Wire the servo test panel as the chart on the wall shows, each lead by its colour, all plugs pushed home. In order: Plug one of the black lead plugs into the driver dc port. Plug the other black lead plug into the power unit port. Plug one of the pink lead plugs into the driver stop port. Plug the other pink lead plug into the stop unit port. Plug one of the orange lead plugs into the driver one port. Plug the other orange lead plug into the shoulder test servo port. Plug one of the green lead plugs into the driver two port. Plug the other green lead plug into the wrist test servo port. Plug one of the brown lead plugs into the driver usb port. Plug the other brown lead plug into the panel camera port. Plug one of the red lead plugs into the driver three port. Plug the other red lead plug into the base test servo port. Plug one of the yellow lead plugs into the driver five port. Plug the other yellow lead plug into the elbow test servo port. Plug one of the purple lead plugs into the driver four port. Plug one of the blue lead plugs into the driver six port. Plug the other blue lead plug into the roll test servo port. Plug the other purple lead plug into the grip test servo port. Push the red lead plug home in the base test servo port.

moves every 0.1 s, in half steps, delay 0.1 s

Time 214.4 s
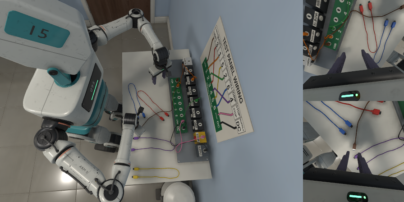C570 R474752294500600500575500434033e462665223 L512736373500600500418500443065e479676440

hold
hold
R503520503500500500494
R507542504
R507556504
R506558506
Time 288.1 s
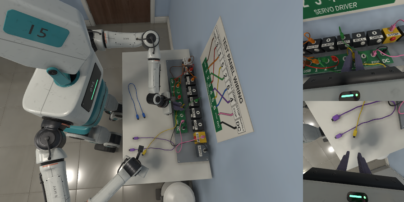C570 R478752244500600500586500450033e422672196 L550751330571571504505500400011e498668394

R513500527500506500500 L500502500
R521500548500510500500 L500508500
R525500560500512500500 L500512500
R524502551500510500500 L500516500
R516502534500506500500 L497524501
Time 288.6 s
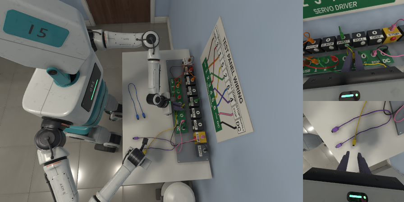C570 R483752255500600500582500443033e431675199 L550751330571570504505500400011e498669394

R507500517500504500500 L497528501
R503500505 L497528501
L497526501
hold
hold
hold
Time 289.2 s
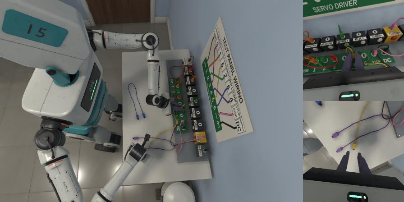C570 R484752258500600500581500441033e435676202 L550753330572569504505500400011e498670393

hold
R504502499
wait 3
R505522504 L497516501
R508542507 L497506501
R508556507 L497502501
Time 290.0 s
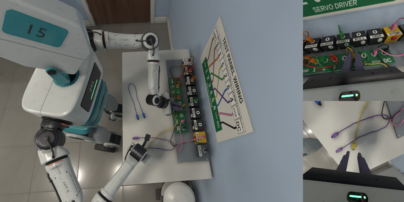C570 R484754258500600500581500441033e436677202 L550753330572569504505500400011e498670393

R506558506 L497500501
R505546506 L497498501
R502528501
R500512500
hold
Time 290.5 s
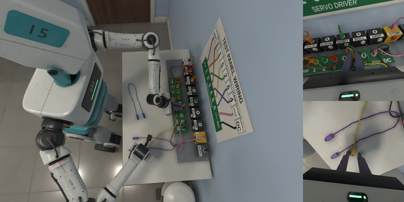C570 R486766260500600500581500441033e438682205 L550753330571570503505500400011e498670394

hold
R500500500
hold
hold
R497500501
hold
L497498501
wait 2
R500498500500500500467 L497498501502500501515
L497498501502500501513
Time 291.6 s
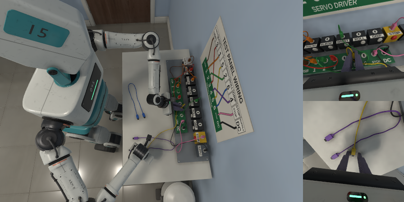C570 R486767260500600500581500441033e438682205 L550753330571570503505500400011e498670394

hold
hold
hold
hold
hold
hold
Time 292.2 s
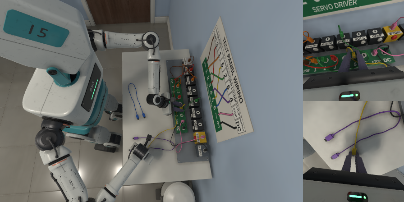C570 R486767260500600500581500441015e438682205 L550753330571571504505501400024e498670394

R499490502502498501500 L492490500
R501476504504498499500 L484478499e501478503
R507454517515494500500 L469460499
R511436531527486500500 L455444496498500499540
R520434550540480498500 L444432497497498501540
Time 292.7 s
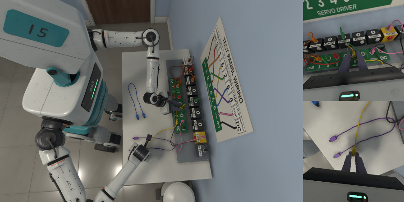C570 R487759262500600508583505445015e436680203 L544746330571570503505500400024e498666394

R529442568549476497500 L434430496496498501540
R537458583554476496500 L420442494492500500538e499470510
R540474592554478494500 L409456495487500500500e499478504
R544482595554478489500 L405466496484498499500
R545484596555480486500 L410472493484498499500
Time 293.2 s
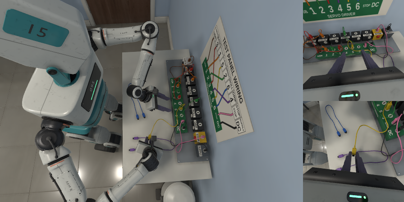C570 R496747283497585552593521471015e436681204 L523730328571570497505491400065e498658397

R545486596555482484500 L431480493487500500500
R546484594553484483500 L455486496492500500500
R544482593552486481500 L477494499
R545482591553488479500 L492500500
R544482587553490479500
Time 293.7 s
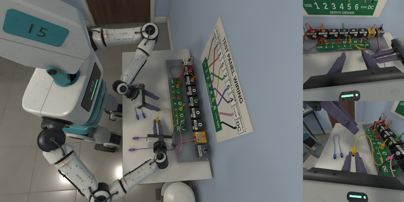C570 R508742309495549587599515497015e444697216 L510726328572569491505483402065e498659396

R540484581548492479500
R529488561536496484500
R517492539522498490500
R509494518510500495500
hold
